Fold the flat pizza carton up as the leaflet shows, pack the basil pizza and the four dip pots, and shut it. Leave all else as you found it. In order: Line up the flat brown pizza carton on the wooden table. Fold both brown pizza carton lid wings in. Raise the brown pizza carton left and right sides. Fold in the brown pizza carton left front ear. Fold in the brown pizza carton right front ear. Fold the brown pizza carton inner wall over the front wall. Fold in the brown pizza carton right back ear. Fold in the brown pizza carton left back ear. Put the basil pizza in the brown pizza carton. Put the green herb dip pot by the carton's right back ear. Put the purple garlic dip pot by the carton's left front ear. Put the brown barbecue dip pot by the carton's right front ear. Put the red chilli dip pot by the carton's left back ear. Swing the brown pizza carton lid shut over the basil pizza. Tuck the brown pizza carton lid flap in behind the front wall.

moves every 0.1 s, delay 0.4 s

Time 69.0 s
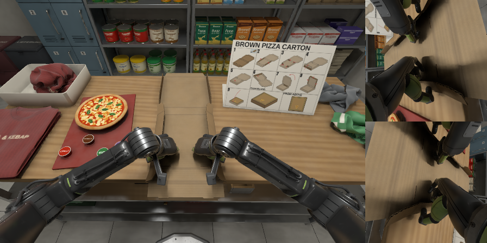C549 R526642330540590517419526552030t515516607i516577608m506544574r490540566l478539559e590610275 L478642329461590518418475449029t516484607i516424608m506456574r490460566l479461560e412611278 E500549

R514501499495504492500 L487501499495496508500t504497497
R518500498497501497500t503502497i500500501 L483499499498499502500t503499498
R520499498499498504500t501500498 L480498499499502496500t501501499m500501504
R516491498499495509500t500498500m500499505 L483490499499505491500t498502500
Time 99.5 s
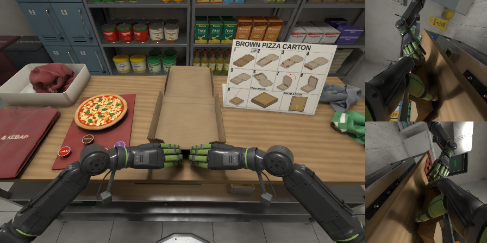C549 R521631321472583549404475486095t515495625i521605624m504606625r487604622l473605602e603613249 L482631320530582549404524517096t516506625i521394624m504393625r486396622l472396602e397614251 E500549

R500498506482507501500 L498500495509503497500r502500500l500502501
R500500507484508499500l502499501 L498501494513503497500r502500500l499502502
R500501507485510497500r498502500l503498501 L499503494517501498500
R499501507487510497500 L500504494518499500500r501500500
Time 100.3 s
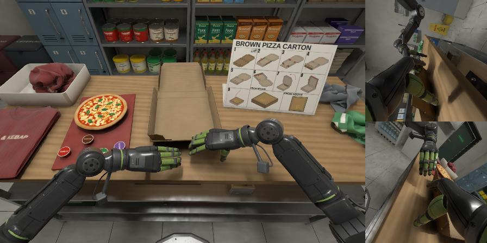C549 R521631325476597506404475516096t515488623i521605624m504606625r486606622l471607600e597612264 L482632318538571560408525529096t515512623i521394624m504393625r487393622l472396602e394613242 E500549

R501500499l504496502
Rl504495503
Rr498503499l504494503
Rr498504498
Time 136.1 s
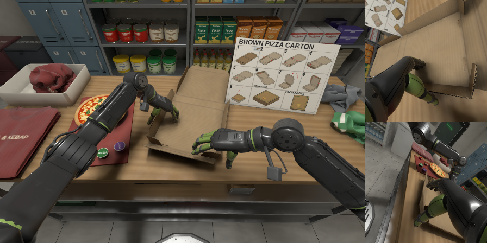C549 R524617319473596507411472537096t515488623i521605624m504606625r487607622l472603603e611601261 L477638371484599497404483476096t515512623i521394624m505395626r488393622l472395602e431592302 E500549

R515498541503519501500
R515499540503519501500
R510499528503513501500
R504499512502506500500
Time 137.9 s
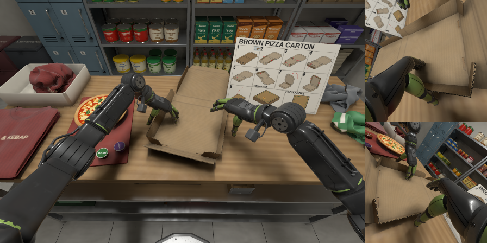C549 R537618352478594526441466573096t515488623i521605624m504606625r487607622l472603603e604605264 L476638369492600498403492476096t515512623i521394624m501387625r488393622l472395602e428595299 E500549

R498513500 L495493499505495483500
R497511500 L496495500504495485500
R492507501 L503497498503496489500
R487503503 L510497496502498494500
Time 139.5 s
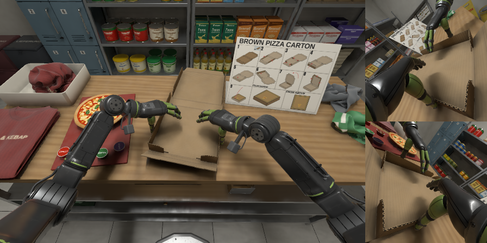C549 R525629349477594524434467567096t512483621i521605624m504606625r487607622l472603603e599610264 L482629356530594515414534461096t512517621i521394624m504393625r488393622l472395602e417613277 E500549

R493498481500493501500t508512504 L497499469500492500500t509488504
R494498482500494501500t509513505 L498500471499493501500t509487504
R495498488500496501500t509514505 L501503482496497505500t509487504
R496499495t509515505 L504506493493501509500t509487504
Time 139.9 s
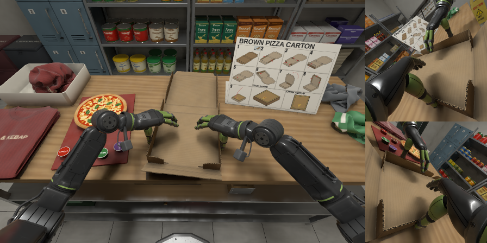C549 R524630342474594521427467559096t512483621i521605624m504606625r487607622l472603603e602609262 L480629344529594518419534452096t513516621i521394624m504393625r488393622l472395602e411617265 E500549

Rt509515505 L506508500491502512500t509486504
Rt509515505 L507509500490502513500
Rt510515504 L508509500491503513500t509485504
L508509499491503513500
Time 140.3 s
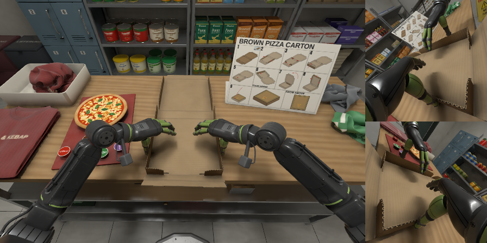C549 R523629338473594520423467554096t513485622i521605624m504606625r487607622l472603603e604608261 L479631337521597515419525448096t514515622i521394624m504393625r488393622l472395602e409618262 E500549

Rt510516505 L506510499492502513500t508483505
L505511500493501512500
Rt511515505 L505513500493500511500t508480506
Rt510512503 L504514499494499509500t508477506
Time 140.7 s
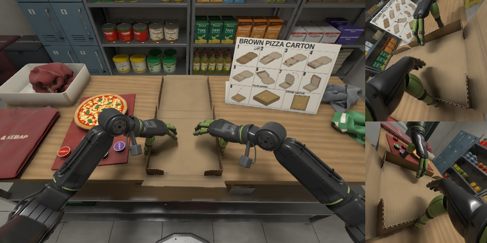C549 R523630338473594520422467554096t514485621i521605624m504606625r487607622l472603603e604607261 L479635337501600501414501450096t515516621i521394624m504393625r488393622l472395602e413614273 E500549

L503511498497499505500t507474507
Rt511511503 L502510498t507472508
Lt507472508
Rt512513504 Lt507472507m499503501
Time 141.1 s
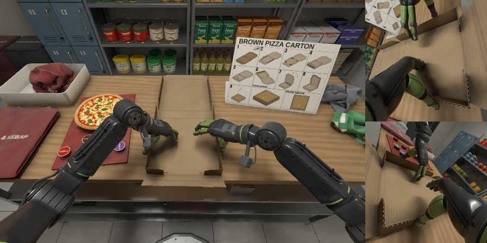C549 R523630338473594520422467554096t514487623i521605624m504606625r487607622l472603603e604607261 L479638338484598491414481452096t516522619i521394624m504393625r488393622l472395602e417611281 E500549

Lt506472507m499503502
Rt512514504 Lt506471507
R498498498 Lt506470507m499504502
R507499497499502501500t513515504 Lt506469507
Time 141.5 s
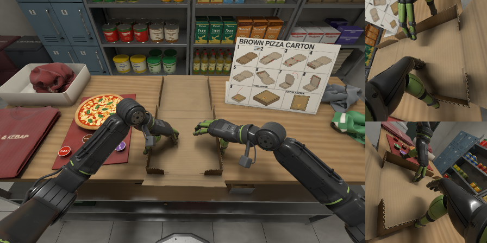C549 R523630338473594520422467553096t514486622i521605624m504606625r487607622l472603603e604608262 L479638338483598492414481452096t516518621i521394624m505392624r488393622l472395602e417611281 E500549

R516498496 L503510498498499502500m498505502
R520492494 Lt506469507
R520485494t507505501 L503511499t505471506m498507502
R515477493501500501500t502501500 Lm499509502
R509472492502498500500t499497500 Lt504473505
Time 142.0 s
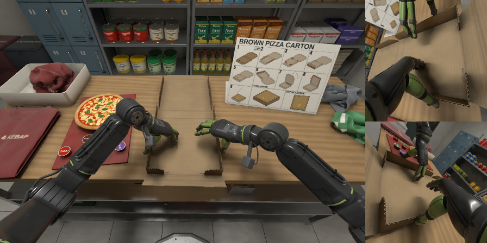C549 R527629337473594520423466554096t519494625i521605624m504606625r487607622l472603603e607606260 L479638338483598491414481452096t516516622i521394624m504390625r488393622l472395602e418611281 E500549

R506477492504493500500t493492498 Lt503474505m500510502
R505488493506488501500t491490498 Lm500510502
R506497492508485501500t492492498 Lm500510502
R505501492508484501500e504498492 Lt502475505m500509502
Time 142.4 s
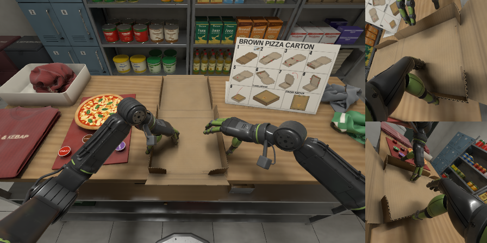C549 R533620334472594521423465553093t525498626i521605624m504606625r487607622l472603603e613600257 L479637338483598491414480452096t517512623i521394624m503390625r488393622l472395602e418611282 E500549

R505501492509484501500e501501493
R504501492509484501500 Lm501508501
R504501492509484500500 L501512499t501474505m501506501
R504501492509483501500
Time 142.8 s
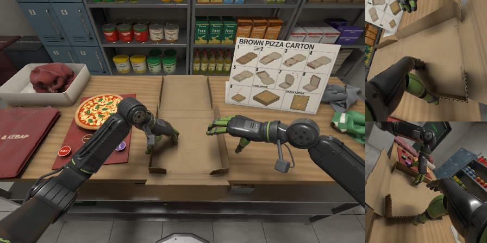C549 R535617330467591525414460532096t516489623i521605624m504606625r487607622l472603603e617597254 L479637338482598491415480452096t517512623i521394624m503394625r488393622l472395602e418611282 E500549

R505501492509483501500 Lt501476505m501503501
R504501492509483501500 Lt501478504m501502501
R504502493509484500500 Lt500479504m501501501
R504502493509484500500
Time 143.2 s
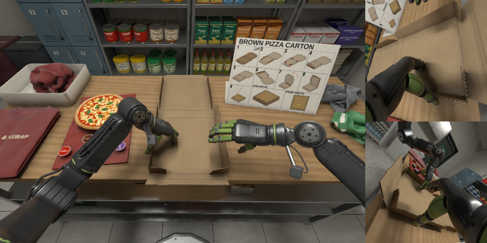C549 R536618326459587528410456505096t516488623i521605624m504606625r487607622l472603603e617598252 L479637338482598491415479452096t516511623i521394624m504398626r488393622l472395602e419611282 E500549

R504501492508483500500 Lm501500501
R504501492508483501500 Lm501499500
R504501493509484501500 Lm501498500
R505501493509484500500 Lt500480504m501497500
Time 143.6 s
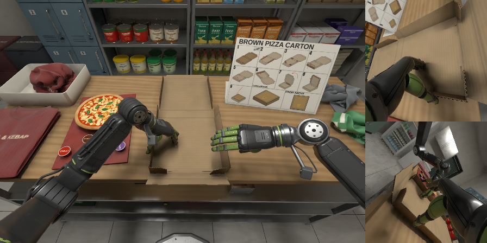C549 R538618322451582529413457477096t516488623i521605624m504606625r487607622l472603603e615600252 L479637338482598491415480451096t516511624i521394624m504398626r488393622l472395602e418611282 E500549

R505501493509484500500 Lm501497500
R504501493508483501500 Lm501496500
R503501493509483501500 Lm501495500
R504501493509484500500
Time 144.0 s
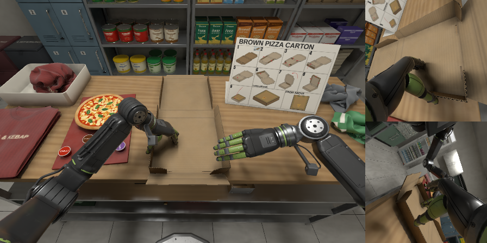C549 R539618318444578527422461451096t516488623i521605624m504606625r487607622l472603603e614601255 L479637338482598491415480451096t516510624i521394624m504397626r488393622l472395602e418611282 E500549

R504501492509484500500 Lm501494500
R504501493508484500500 Lt500481504
R504501493508483501500 Lm501493499
R504501493509483501500 Lt501483503
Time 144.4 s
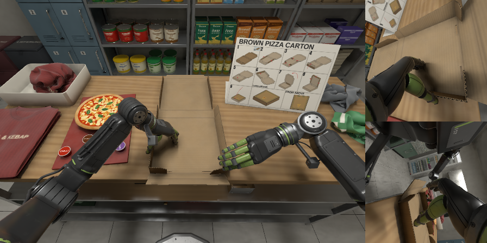C549 R541618314437574523438469428096t516488623i521605624m504606625r487607622l472603603e612601257 L479637338482598491415480451096t515510624i521394624m504397626r488393622l472395602e419611282 E500549

R504501493509484500500 Lt502485503m500495500
R504500493509484500500
R503500492509483501500e501494508 Lt503489502
R503502493509484501500e506488508 Lt503491502
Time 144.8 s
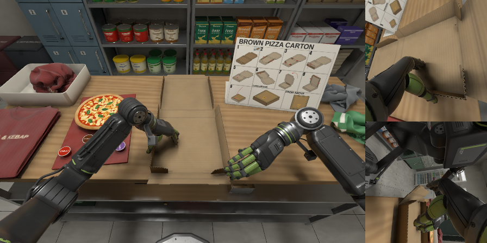C549 R542619310431570516458479412096t516488623i521605624m504606625r487607622l472603603e611601260 L479638338482598491415480451096t514507625i521394624m505393625r488393622l472395602e418611282 E500549

R504505494508486500500e505491506 Lt503492501m499496500
R503510495506488500500e500498503 Lt503493501
R502519496503492500500 Lt504494501
R501528499502497500500 Lt504496501
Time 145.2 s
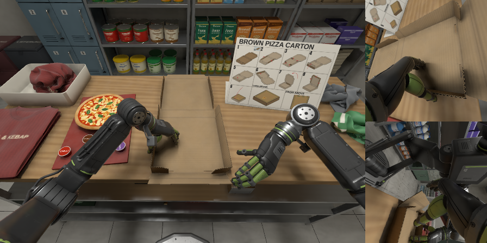C549 R543619307427568509481492402096t516488623i521605624m504606625r487607622l472603603e612598263 L479638338483598492415481451096t514505625i521394624m505393625r488393622l472395602e418611281 E500549

R500534500 Lt504497501
R500533500 Lt504497501m498495501
R500521500 Lt504498501m498494501
R500507500
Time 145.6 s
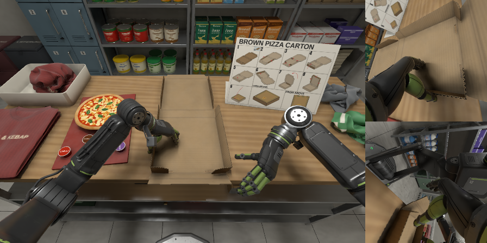C549 R544627305426568504493498400096t516488623i521605624m504606625r487607622l472603603e611599263 L480638338484598492414482452096t514505624i521394624m505394625r488393622l472395602e418611281 E500549

Lt504498501m498493500
hold
Lm498492499
Lt505497500
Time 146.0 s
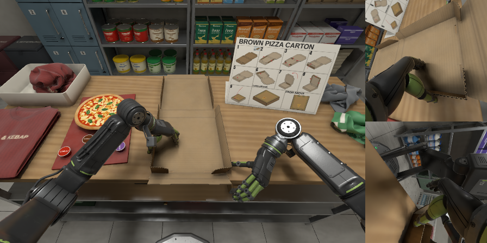C549 R544636305426567504493498400096t516488623i521605624m504606625r487607622l472603603e609602262 L480638338484598492414483452096t514508624i521394624m504396626r488393622l472395602e418611281 E500549

R500500501 Lt505498500m498491499
R500500502
hold
Lm498490499
Lt502499500
Lt502500499m498489499
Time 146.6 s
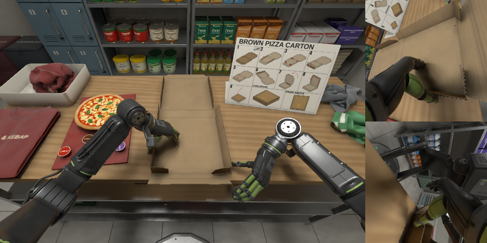C549 R544636305426568504493498400096t516488623i521605624m504606625r487607622l472603603e609602262 L480638338485599492414483452096t517508624i521394624m504396625r488393622l472395602e418611281 E500549

R497499501
R489499501 Lt502500500
R482499501 Lt502499501m499488499
R480499501
R481498501t498500500 Lt501498501
R482497501499502501500t496501500 Lt500498500m499487498
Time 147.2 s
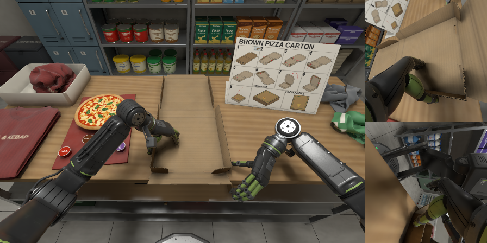C549 R543636305426568504492498400096t516488623i521605624m504606625r487607622l472603603e608603263 L480638338485599493414483451096t518508623i521394624m504395625r488393622l472395602e418611281 E500549

R482498501499505503500t492502500 Lt500497500
R482500501499509505500t489503501 Lt500498500
R484501501499513506500 Lm501486498
R484500501499515507500t486505501
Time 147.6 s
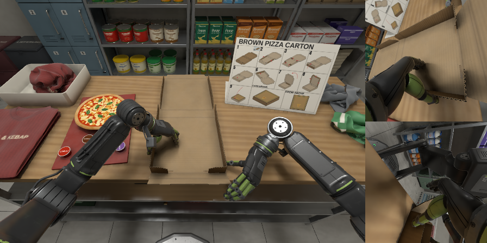C549 R536635306427568506491499400096t523486622i521605624m504606625r487607622l472603603e606605264 L479638338484598493414483451096t517510623i521394624m503396626r488393622l472395602e417611281 E500549

R485500501498515507500t485507502 Lm502485498
R485500501498515507500t483508502
R486499502498515508500t482510502
R486497503498514510500t481513502 Lm502485497
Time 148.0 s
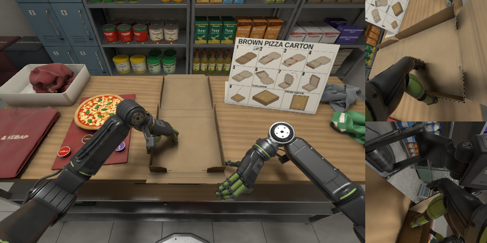C549 R532635306426564520472497404096t525483622i521605624m504606625r487607622l472603603e607606256 L479638338484598493415483451096t516508623i521394624m502395625r488393622l472395602e417611281 E500549

R487496504497513510500t481515503 Lm503485497
R488495505497513509500t481516503 Lm503485497
R487494505497514507500t482517503
R487494505496515506500t482518503e498503486 Lm503486498
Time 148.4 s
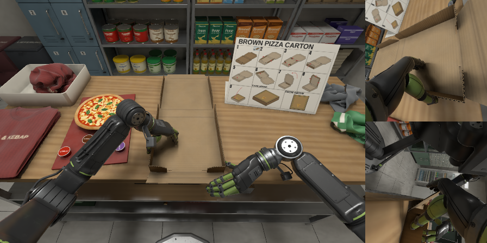C549 R528635307428559537448490415096t520481621i521605624m504606625r487607622l472603603e608608246 L479638338484598493415483451096t516508623i521394624m503395626r488393622l472395602e417611281 E500549

R487493506495514504500t484519503r500499500
R488494507494514503500t485520504l500502499 Lt503498501
R488494508493515502500t487521504 Lm503490498
R488494508493515501500t488522504
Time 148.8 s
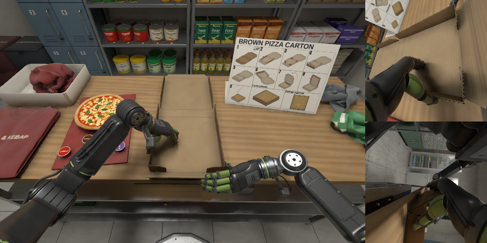C549 R526633308433554550431479431096t516482621i521605624m504606625r488607621l472603603e608610237 L479638338484598493415483450096t515509623i521394624m503392625r488393622l472395602e417611281 E500549

R489495508493514501500t489523504r499499501 Lm502491498
R489495508494515500500t491524505 Lt504497501m502491499
R489495507496513499500t493524505r498499501 Lm502492499
Rt494524505 Lm502492499
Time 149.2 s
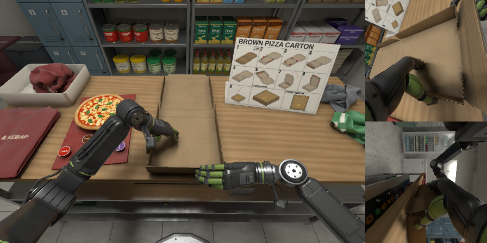C549 R523632311445559559417470452096t511483621i521605624m504606625r488607621l472604602e608610234 L479638338484598493415483450096t514510623i521394624m504391625r488393622l472395602e417611281 E500549

R494497503500501500500t496523505 Lm502493499
R495497503t497524505
Rt498523505r497498500
Rt498523505 Lt506496501m502494500
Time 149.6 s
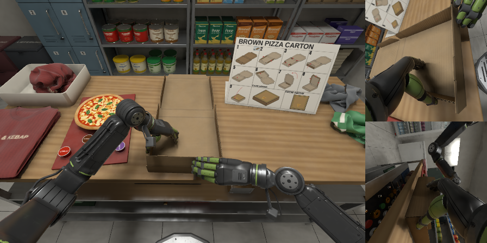C549 R522632314458564564409468473096t509486622i521605624m504606625r489607622l472605602e608610232 L479638338484598493415483451096t513511622i521394624m504391625r488393622l472395602e417611281 E500549

R494497503500500501500t499523505r497497500
hold
Rt500524505r496496501 Lm502495500
Rr496496502
Rt500524505 Lm502496500
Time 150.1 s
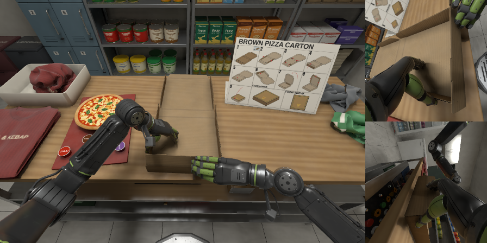C549 R522632314458564564409468473096t511487622i521605624m504606625r489608621l472605602e608610233 L478638338484598493415483451096t513511622i521394624m504391625r488393622l472395602e417611281 E500549

Rt501524504
Lm502496500
Rr497496501
Rt501524505 Lm502497500
hold
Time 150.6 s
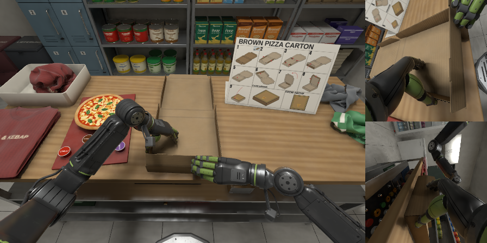C549 R522632314459564564409468473096t513487622i521605624m504606625r488608621l472605602e608610233 L479638338484598493415483451096t513511622i521394624m504392625r488393622l472395602e417611281 E500549

Rt501525505
Rt502525505 Lm502498501
hold
Rt502525505
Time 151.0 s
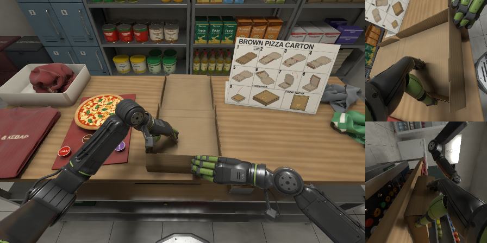C549 R522631314459564565409469473096t513486622i521605624m504606625r488607621l472605602e608610233 L479638338484598493415483451096t513511622i521394624m504392625r488393622l472395602e417611281 E500549

R495499501t502526505r497496502 Lm502499501
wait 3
Rt503526505r497496501
Lm502500501
Lm502500502
hold
Rt503525505
Lm502501501
Rr497496500
Lm502501501
Rt503524505
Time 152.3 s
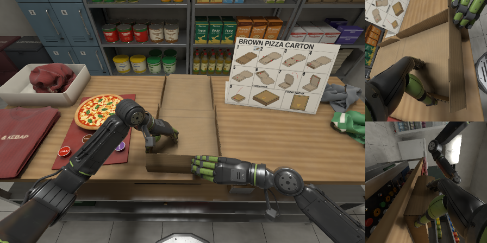C549 R522631314459564565409469473096t514487623i521605624m504606625r487607621l472605602e608610233 L479638338484599493415483451096t513511622i521394624m504393625r488393622l472395602e417611281 E500549

R495499501
hold
Rt503524505r498496502
Lm502502501
hold
hold
Rt503523505 Lm502502502
Lm502503502
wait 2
Rr498497501
hold
Lm502503502
hold
Rt502524505 Lm502504502
R494500502498503501500
R492500505496508499500
R491500506494510498500
R491499507491508498500t503524505r499497501
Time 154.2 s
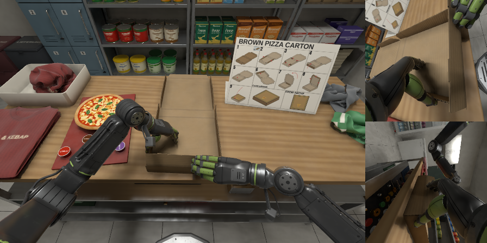C549 R522631314459564565409469473096t515487623i521605624m504606625r487607622l472605602e608610233 L479638338484599493415483451096t513512622i521394624m504393625r488393622l472395602e417611281 E500549

R493499507488505497500 Lm502504502
R494499507486502497500
R495499507484500498500m498497501
R495499507484499498500m497496501r499499500
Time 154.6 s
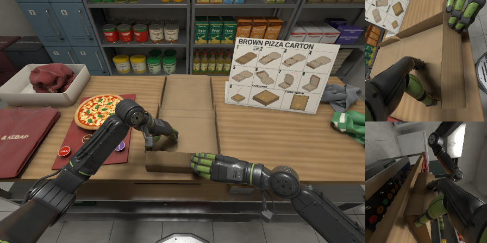C549 R521631315467570564406470484096t515488623i521605624m506608625r487606622l472605602e606612234 L478638339484599493414483451096t512512622i521394624m504393625r488393622l472395602e417611281 E500549

R495500506487499498500r499500500
Rm497495501
Rt499522504r500501500 Lm503505502
Rm497494502
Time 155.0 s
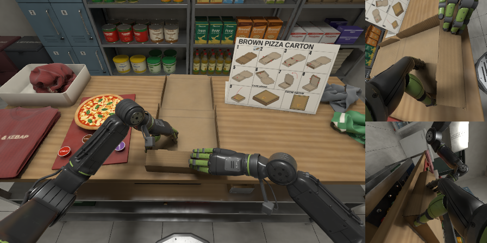C549 R521631316470582548405471489096t517488623i521605624m506609624r487605622l472605602e605612243 L479638339484599493414483451096t512512622i521394624m504393625r488393622l472395602e417611281 E500549

Rm497493502r500501500
Rt498522504m496493502r500501499
Rm496493502r500501499
R495501503t498522504m496492502
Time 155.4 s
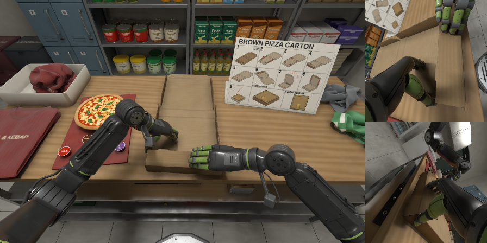C549 R521631317470585543405472490096t517488623i521605624m505609624r487605622l472605602e605612246 L479638339485599493414483451096t512512622i521394624m504393625r488393622l472395602e417611281 E500549

Rt498522504r501501500
Rt497521504 Lm503505501
Rm497491502 Lt508495501
hold
